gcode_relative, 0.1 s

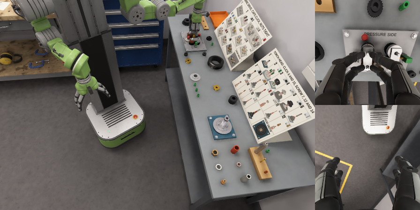R 330 -161 966, 0 0 -100, 0 100 0, 126, tips 18 -74 147, 18 74 147, -18 74 147, -18 -74 147. L 79 695 866, 0 0 -100, 89 -45 0, 9, tips 19 12 145, 18 -13 145, -18 -14 145, -18 14 146. Base. Camera 953 -222 1761, -45 32 -83, 55 83 2

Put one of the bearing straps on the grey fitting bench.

T2 G91 G1 X0.0 Y0.0 Z0.0 A0.0 B0.0 C0.0 S0.0
T2 M100 (thumb) 0.0 -1.0 -0.1
T2 M100 (index) 0.0 1.0 0.0
T2 M100 (middle) 0.0 1.0 0.0
